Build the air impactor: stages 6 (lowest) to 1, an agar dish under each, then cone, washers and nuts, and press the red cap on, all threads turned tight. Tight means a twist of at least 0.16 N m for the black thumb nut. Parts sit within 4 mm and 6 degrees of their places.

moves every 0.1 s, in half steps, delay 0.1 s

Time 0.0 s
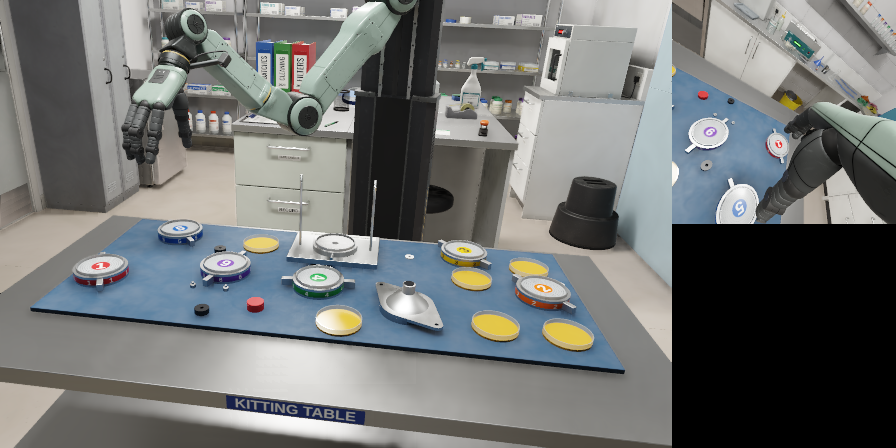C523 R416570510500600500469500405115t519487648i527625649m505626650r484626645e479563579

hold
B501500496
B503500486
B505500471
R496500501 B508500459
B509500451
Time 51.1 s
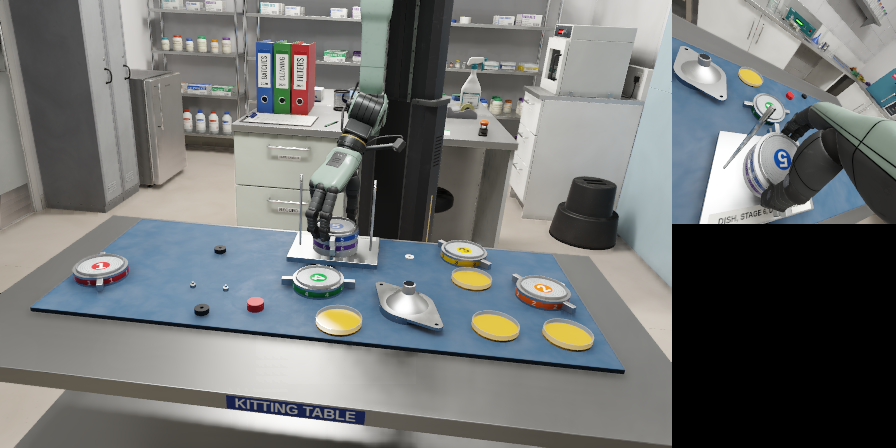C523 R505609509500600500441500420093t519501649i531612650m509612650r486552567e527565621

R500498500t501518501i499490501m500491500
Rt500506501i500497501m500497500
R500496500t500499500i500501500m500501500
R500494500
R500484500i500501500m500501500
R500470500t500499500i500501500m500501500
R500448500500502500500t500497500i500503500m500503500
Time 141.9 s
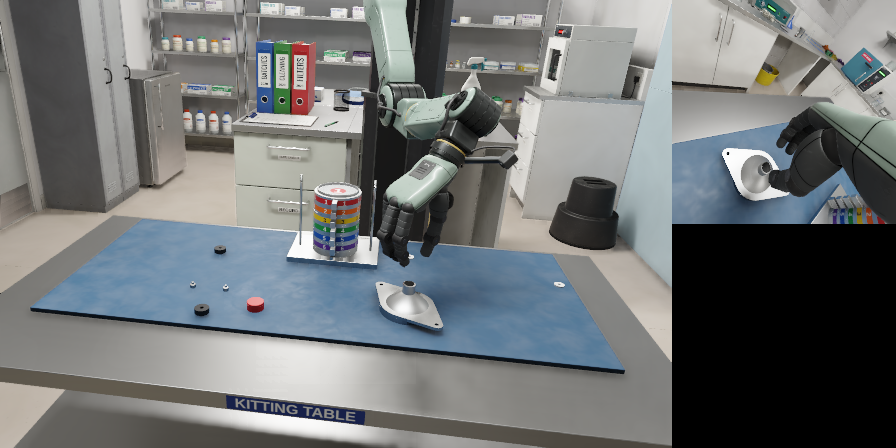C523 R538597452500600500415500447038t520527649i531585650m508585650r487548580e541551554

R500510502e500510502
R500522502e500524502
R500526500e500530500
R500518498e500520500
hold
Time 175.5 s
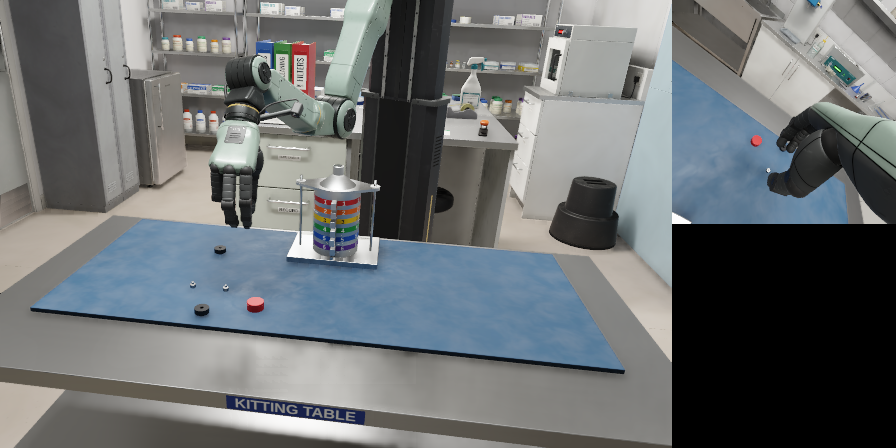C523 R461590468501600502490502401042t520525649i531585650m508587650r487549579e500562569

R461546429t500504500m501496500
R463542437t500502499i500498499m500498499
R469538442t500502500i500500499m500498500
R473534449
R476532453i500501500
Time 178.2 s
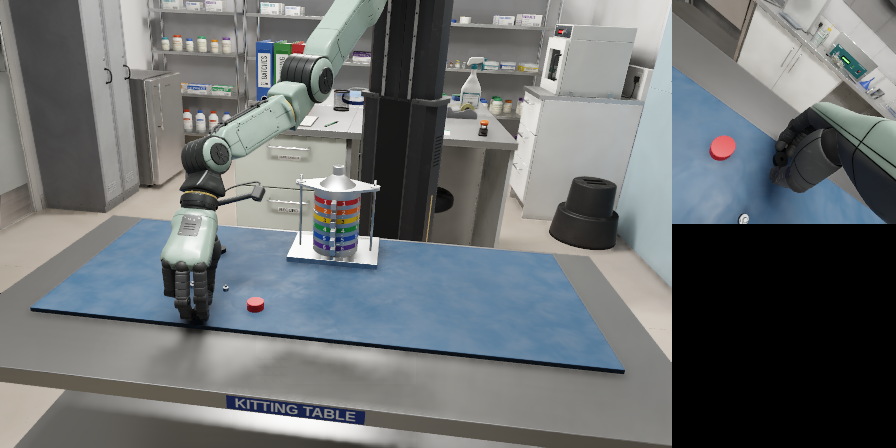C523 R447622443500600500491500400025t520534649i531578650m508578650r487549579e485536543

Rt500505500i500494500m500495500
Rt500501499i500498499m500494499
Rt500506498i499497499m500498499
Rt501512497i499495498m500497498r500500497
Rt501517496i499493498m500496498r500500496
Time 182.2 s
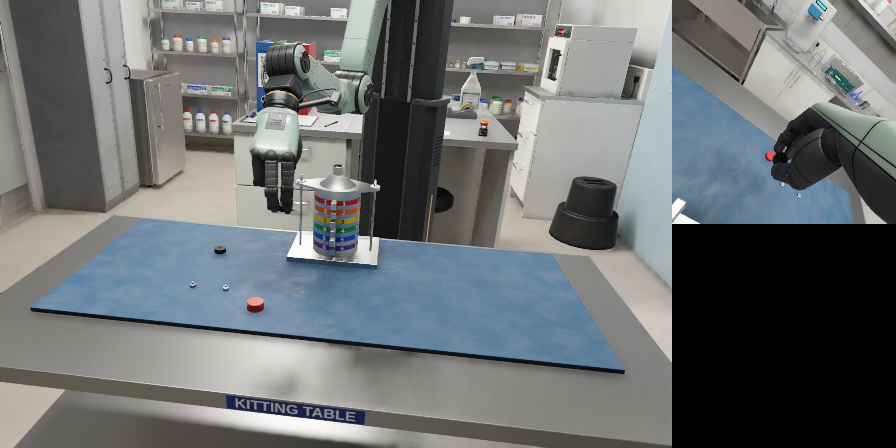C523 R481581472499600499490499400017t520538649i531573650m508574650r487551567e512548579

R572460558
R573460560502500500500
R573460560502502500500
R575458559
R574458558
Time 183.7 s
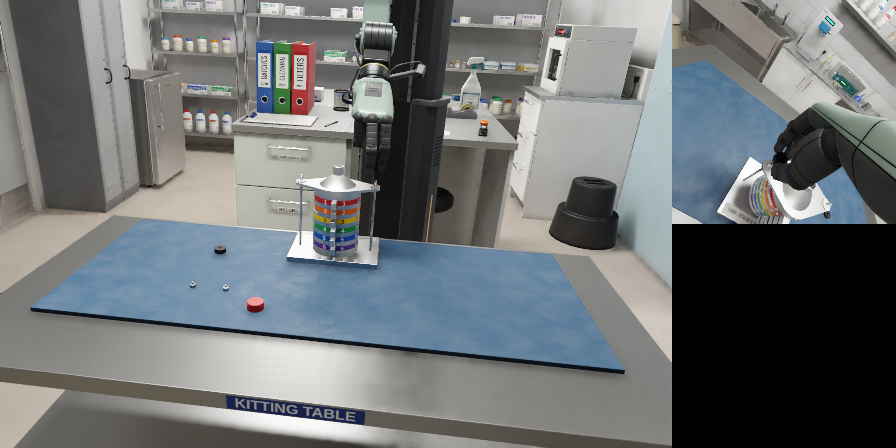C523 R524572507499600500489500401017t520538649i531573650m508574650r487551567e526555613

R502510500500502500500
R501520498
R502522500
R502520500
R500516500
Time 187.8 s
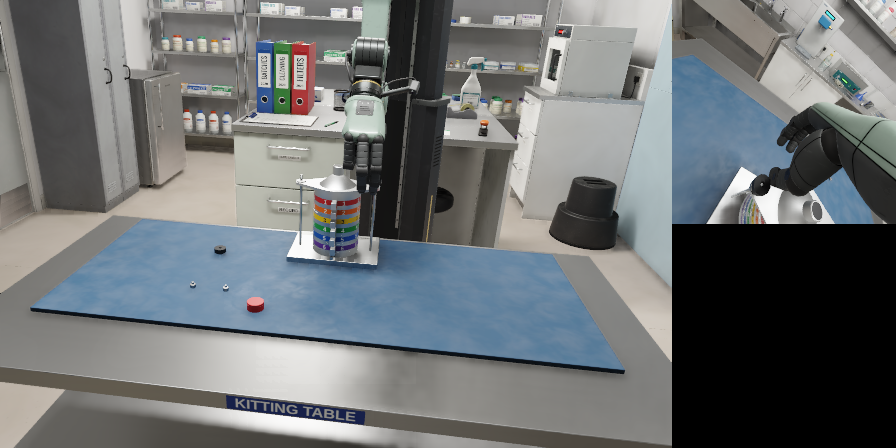C523 R519579497500600500488500401039t519530648i531589650m509588650r487548580e525555606

R535502522t500493501
R542502502t503494501
R538502478t505498500
R523502461t505501500
R501500456t504504500
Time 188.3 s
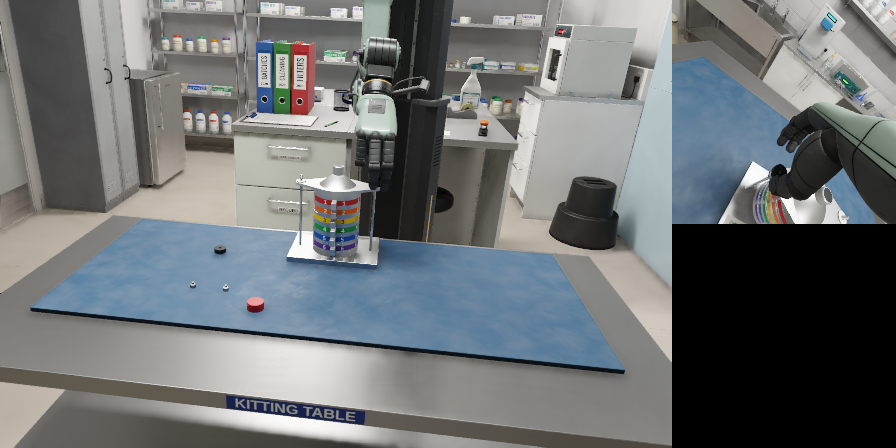C523 R527579501500600500488500401052t517518649i531589650m509588650r487548580e526555610

R480500462t501506500
R462500479t498507499
R454500499t495506499
R460500522t492501499
R476500537t494498500
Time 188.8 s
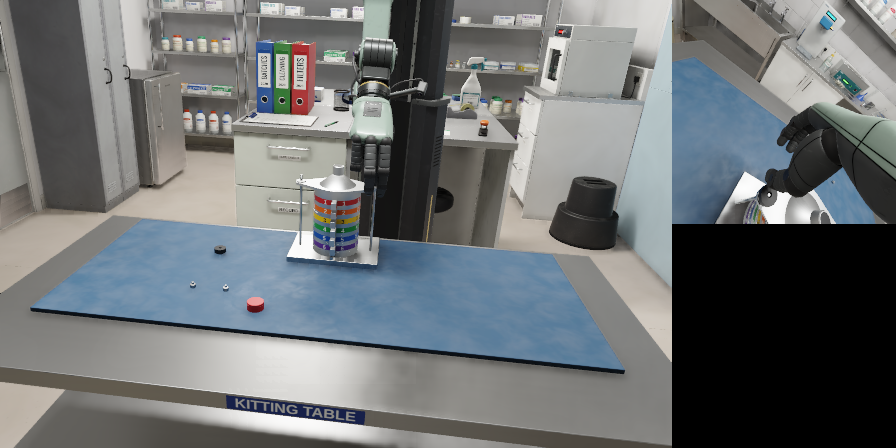C523 R522579494500600500488500401042t523528648i531589650m509588650r487548580e526555604

R491500529t495493501
Rt498493501
Rt500495501
Rt502498500
Rt503499500
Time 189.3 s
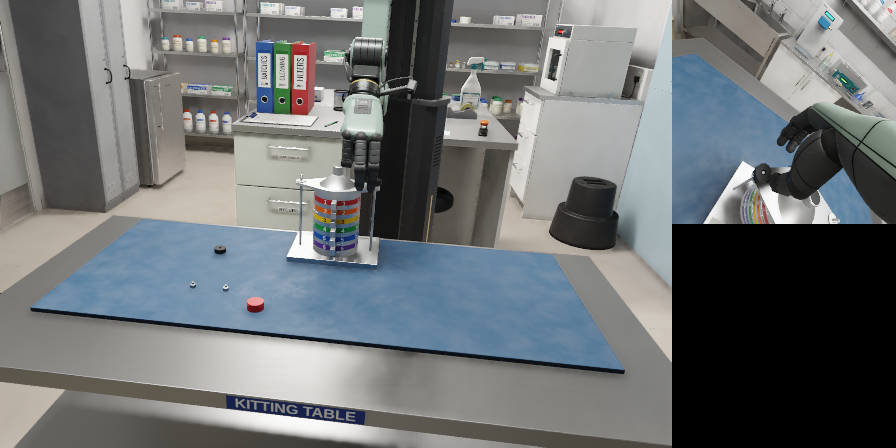C523 R519579499500600500488500401046t517524648i531589650m509588650r487548580e526555609

hold
R506500509t503501500
R519500520t503501501
R532500519t503500501
R541502506t505500501
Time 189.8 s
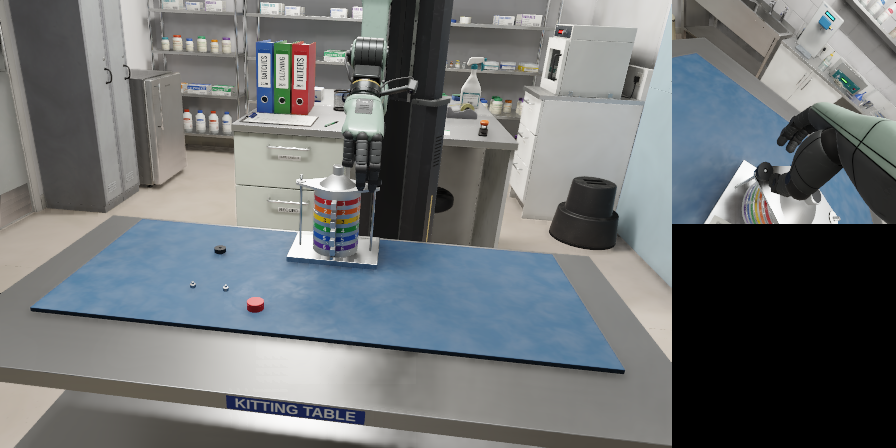C523 R520579501500600500489500401047t517523648i531589650m509588650r487548580e526555610

R540502486t506503500
R527502466
R506500459t502505499
R484500463
R467500477t499503500
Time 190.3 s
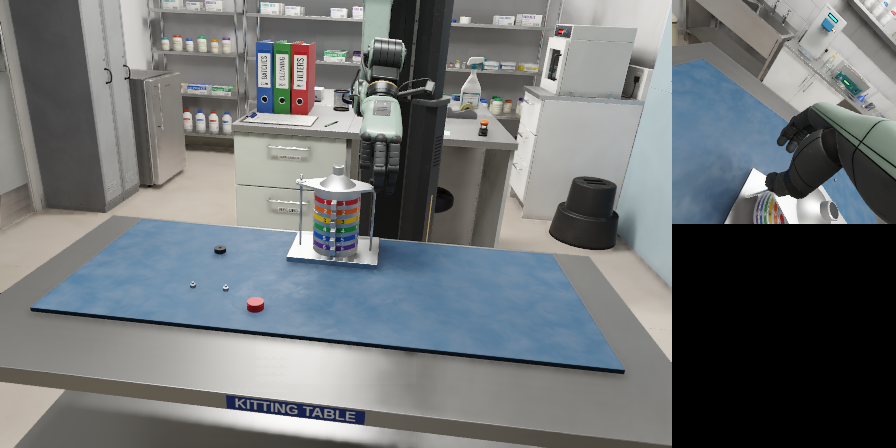C523 R528579497500600500488500401047t523523649i531589650m509588650r487548580e526555606

R460500496t497502500
R463500516t496500500
R475500533t496498500
R488502534t496495500
Rt498493501
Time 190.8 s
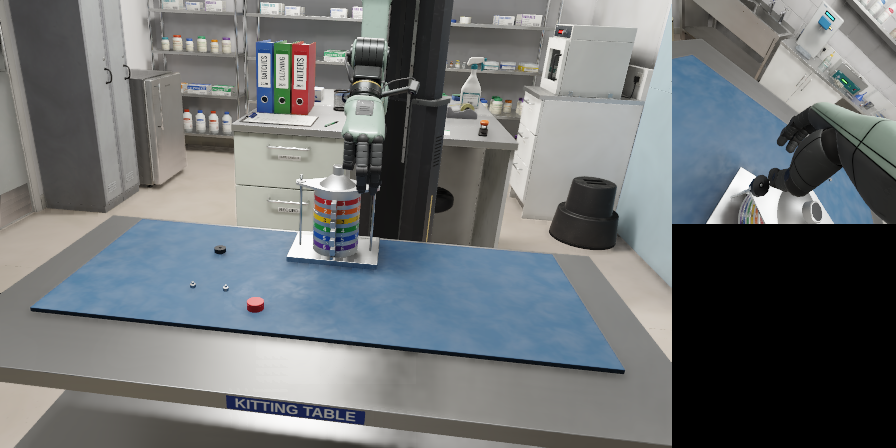C523 R519579496500600500488500401040t520529648i531589650m509588650r487548580e525555606

Rt500494501
Rt500495501
Rt501497500
hold
R501500506t502499500
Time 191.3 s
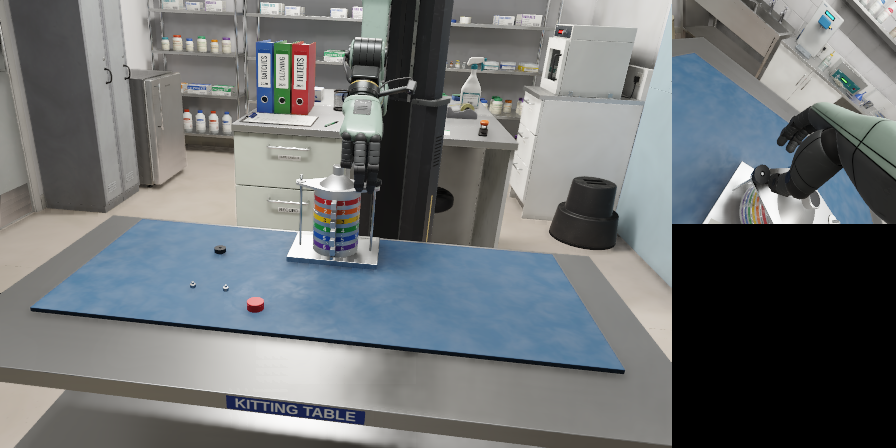C523 R519579499500600500488500401047t518522649i531589650m509588650r487548580e526555608

R510498524
R522496538t502500500
R541496523t503500500
R553498497t501502500
R541502467t500502500
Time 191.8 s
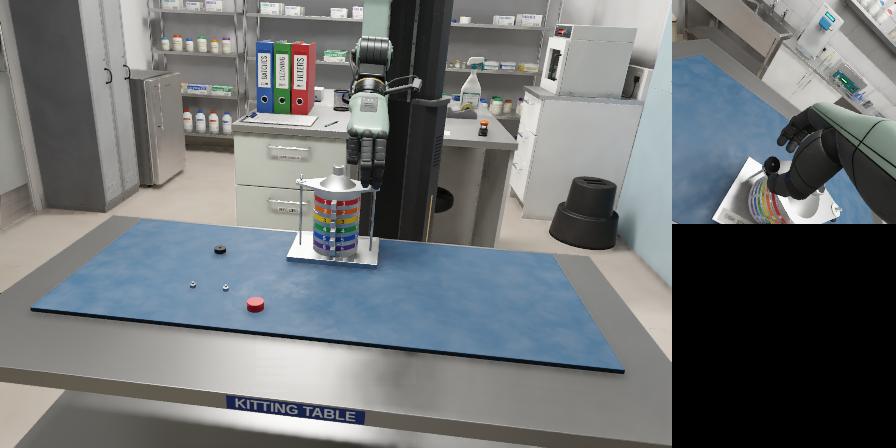C523 R524578504500600500488500401048t520522649i531589650m509588650r487548580e526555613

R518504448
R490502451
R467502467
R456500488
R456500507t497500500
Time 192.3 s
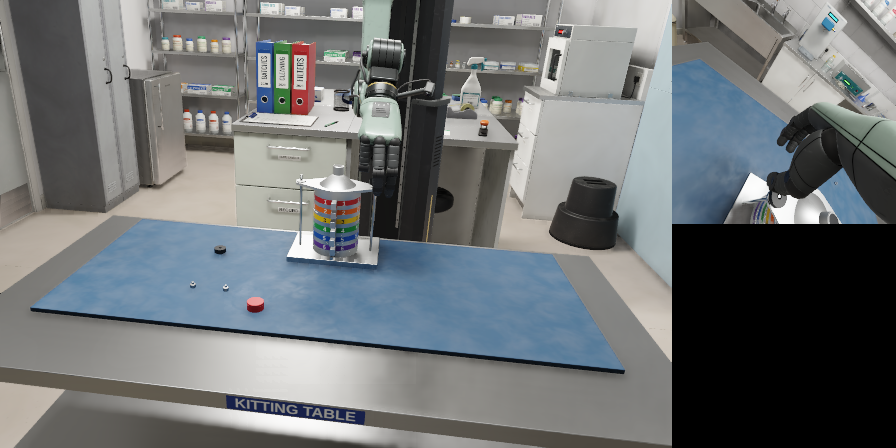C523 R526579494500600500488500401046t522524649i531589650m509588650r487548580e526555604

R468502527t497499500
R480502536t497496500
R493502529t498493501
R499502513
Rt500496500
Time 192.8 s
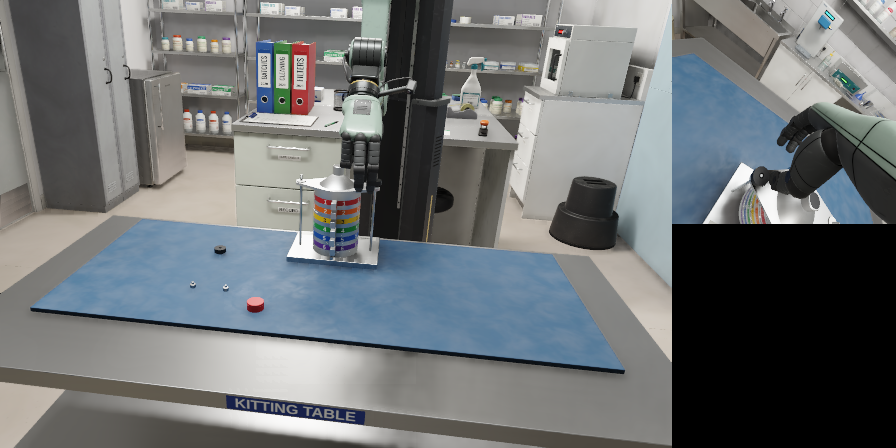C523 R519579499500600500488500401045t518525648i531589650m509588650r487548580e526555608

hold
Rt501498500
Rt502499500
R500488502t502504500i499496500m500497500
R500472500t502505500i499495500m500496500
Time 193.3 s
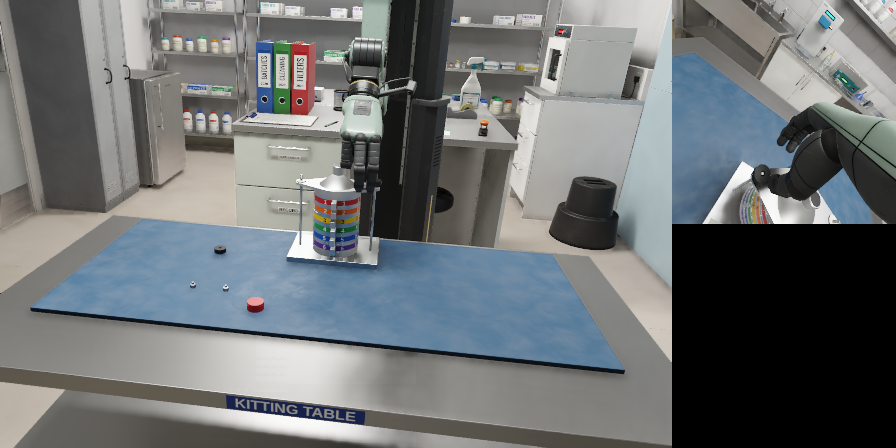C523 R519579499500600500488500401048t518521648i531589650m509588650r487548580e526555608

R489450499t501505500i500495500m500496500
R475430500t500504500i500497500m500497500
R453432504t500504500
R425454507t500502500i500498500
R407484507t500506499i500496499m500497499r500500498
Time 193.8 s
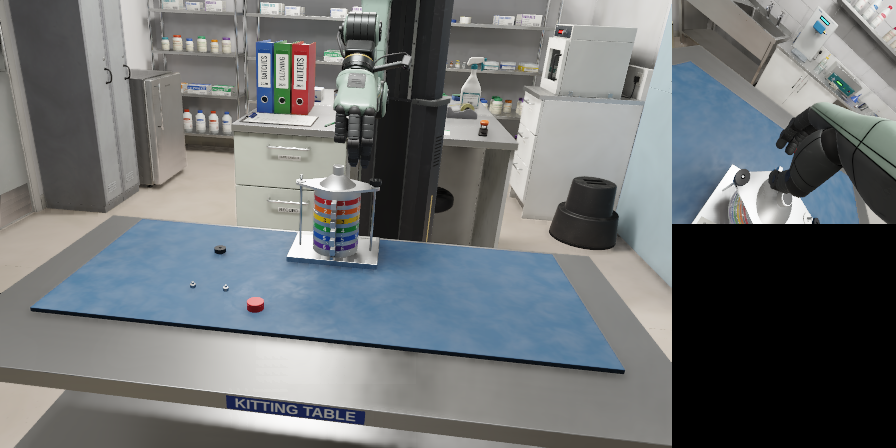C523 R513565499500600500488500401037t519528649i531583650m509583649r487548580e524555601

R399510507t500501500i500499500m500499500r500501500
R397524508t500503500i500499500m500499500r500500499
R399532507500502502500t500499501i500502501m500501501r500500501
R401534509
R401534509i500501500
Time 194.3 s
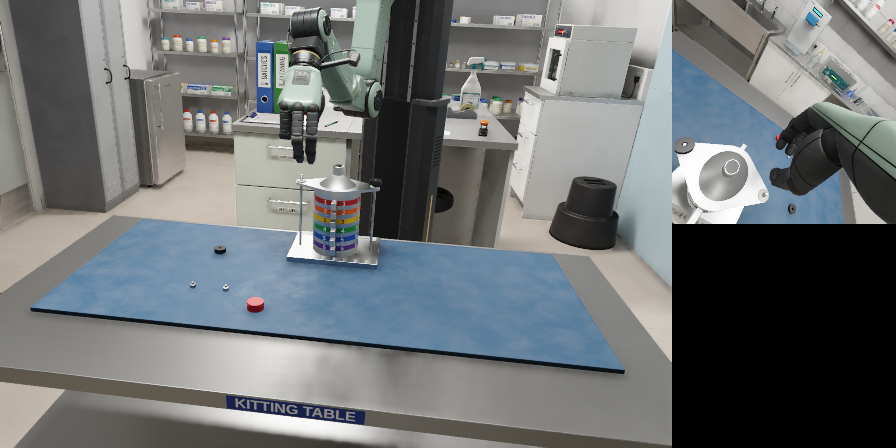C523 R486568501500600500488500401031t520531648i531581650m509582649r487549579e518554598

R401534507t500499500
R401538507
R405548508500502500500
R415560507
R427572506
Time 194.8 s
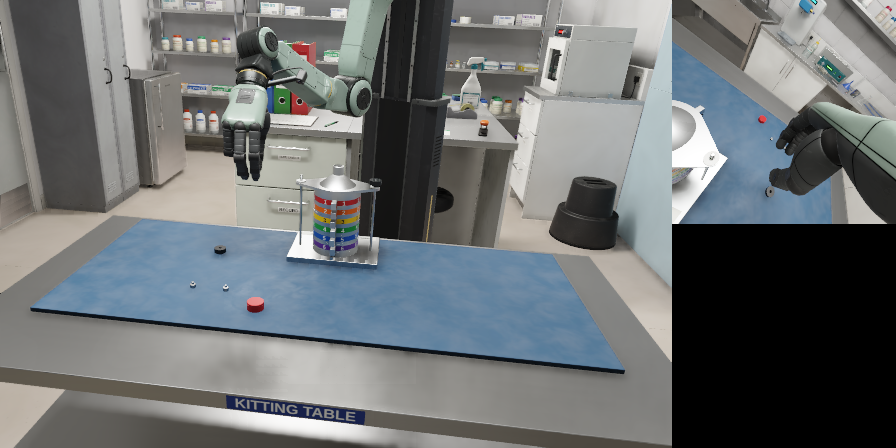C523 R459579503501600500488500401034t519530649i531582650m509583650r487548580e510552594

R439584505
R455590503
R474592503
R488580501
R496558499
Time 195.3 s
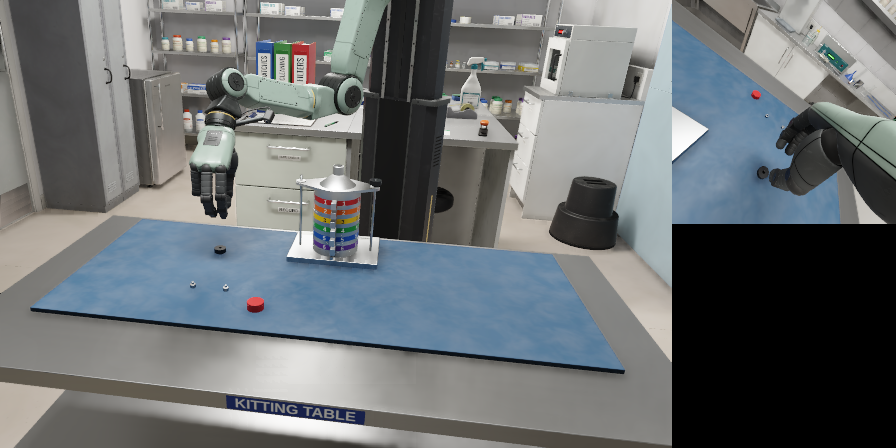C523 R443602505501600500487501401034t519529649i531582650m509583650r487548580e505551593

R500532500
R502512500
R502502500500502502500
hold
hold
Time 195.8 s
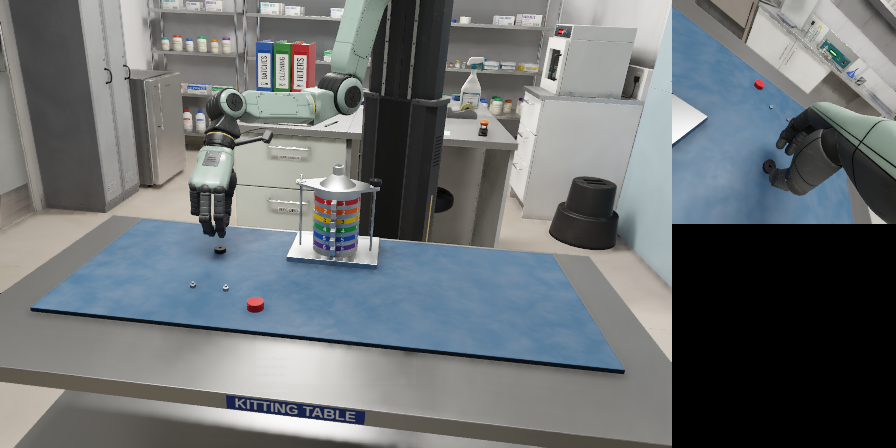C523 R442610505500600500487500401034t519529649i531582650m509583650r487548580e505551593

R500514498
R498528499
R496540499
R498544499498500500500
R500536498
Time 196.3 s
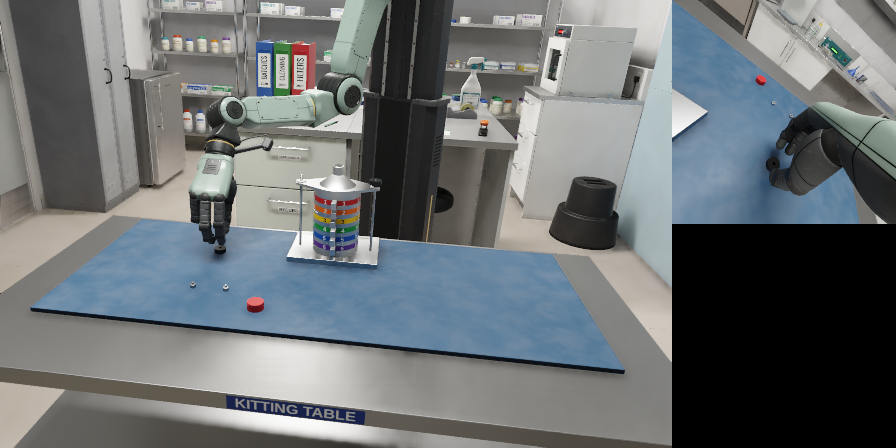C523 R442616504500600501486501401034t519529649i531582650m509583650r487548580e504551593

R500524498
R500512500
hold
hold
hold
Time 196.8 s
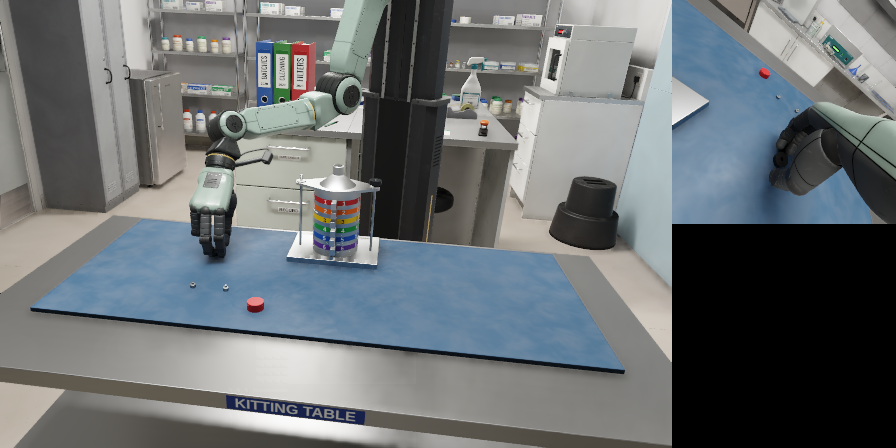C523 R442622504500600500486500401034t519529649i531582650m509583650r487548580e504551592

Rt500504500i500496500m500496500
Rt500506500i500495500m500495500
Ri500495500m500495500
Rt500505500i500495500m500495500
Rt500505500i500495500m500495500
Rt500505500i500495500m500494500
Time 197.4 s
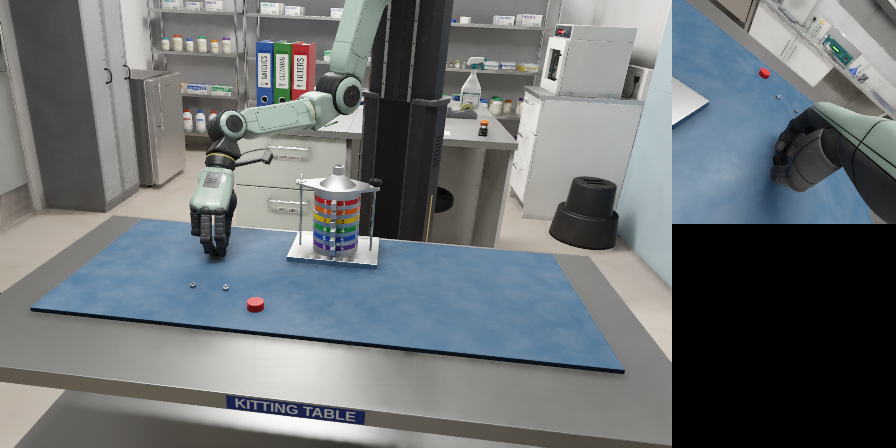C523 R442621504500600500486500401022t520535649i531577650m508577650r487548580e504551592

Rt500500499i500497500m500500499
Rt500506498i500498499m499497498r500500499
Rt501511497i499496499m499496498r500500497
Rt501515496i499495498m499494498r500500496
Ri499494498m500494498
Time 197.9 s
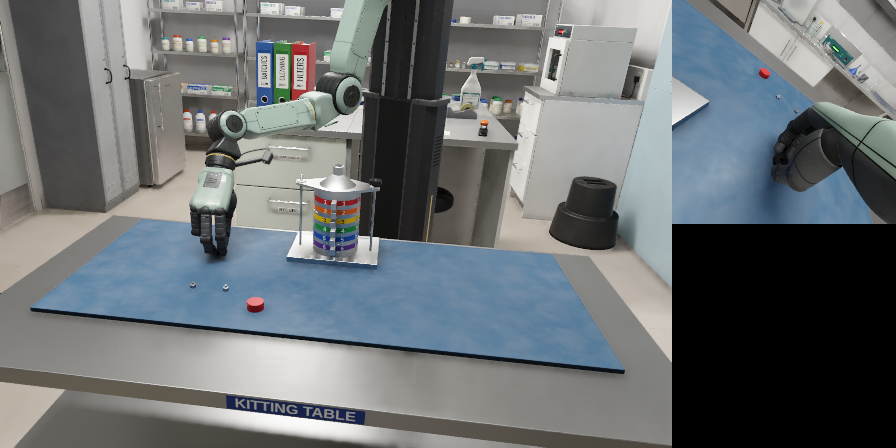C523 R442622504500600500486500401018t519537649i531574650m508575650r487548578e504551592

Ri499493498m500493498r500500497
Rr500500497
Rr500500497
Rm500493497r500501497
R500492500r500501497
